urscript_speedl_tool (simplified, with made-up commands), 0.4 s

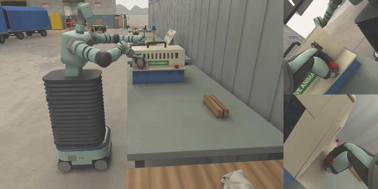R -7 361 1467, 23 97 3, 96 -23 14, 21, tips 12 21 104, 18 55 106, 3 56 106. L -23 361 1802, -1 97 -24, 6 24 97, 21, tips 13 -22 104, 18 -56 106, 3 -55 105. Base. Camera 507, -1 37 93, 100 2 0

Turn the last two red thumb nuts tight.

right: speedl(in_tool([0.001, -0.002, 0.000, 0.00, 0.08, -0.31]), a=5)
right: rq_move(180)
right: set_thumb([-0.006, -0.031, 0.006])
right: set_index([0.002, 0.031, 0.008])
right: set_middle([-0.001, 0.017, 0.006])
left: speedl(in_tool([0.001, 0.000, -0.001, 0.00, -0.07, -0.31]), a=5)
left: rq_move(179)
left: set_thumb([0.004, 0.039, 0.008])
left: set_index([0.002, -0.034, 0.009])
left: set_middle([-0.001, -0.017, 0.005])
set_base([0.000, 0.000, 0.000])
